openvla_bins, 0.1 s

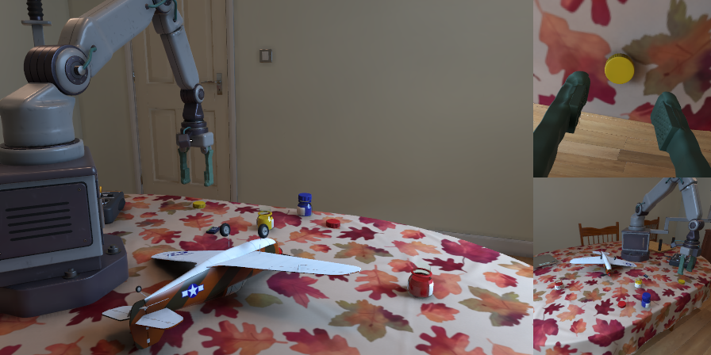R -181 4 1120, 1 97 25, -92 -9 38, 53. Camera 1115, 0 -97 -25

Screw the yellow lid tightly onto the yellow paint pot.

128 135 129 128 128 128 136
